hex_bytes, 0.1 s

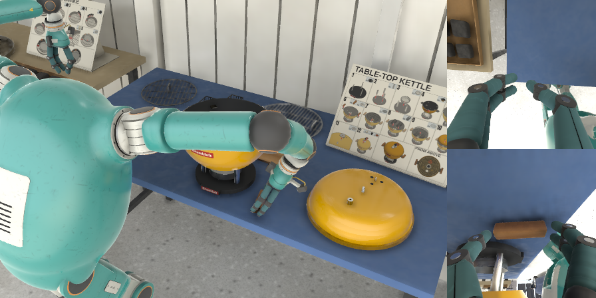R 113 959 1119, -42 89 14, -33 -1 -94, 99, tips 0 -60 145, 12 56 146, -12 57 146. L -566 736 1561, 1 100 0, 87 -1 -49, 14, tips 0 16 145, 12 -15 146, -12 -15 146. Base. Camera 987, 0 57 82, 100 1 0

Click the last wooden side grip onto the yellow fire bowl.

80480180F8008008004598008008008007ED8008007ED800800800800800800800E25800800800800800800800800800800800800
